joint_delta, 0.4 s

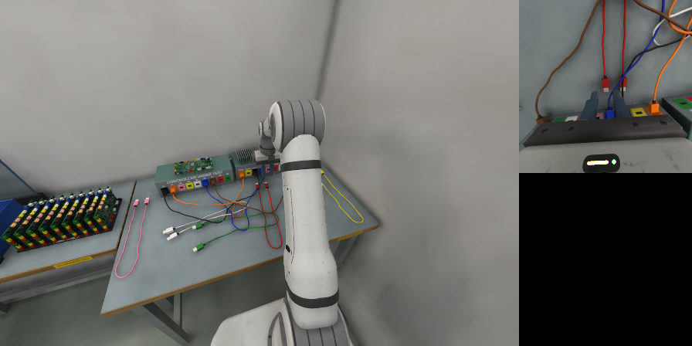R joints 11 35 88 0 57 -5, 641 -109 84, 0 0 -100, 9 100 0, 27. Torso joints 402. Base. Camera 5 125 644, 74 -23 -64, -30 -96 0

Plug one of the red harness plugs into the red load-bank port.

R504472574510400489500 B500500500
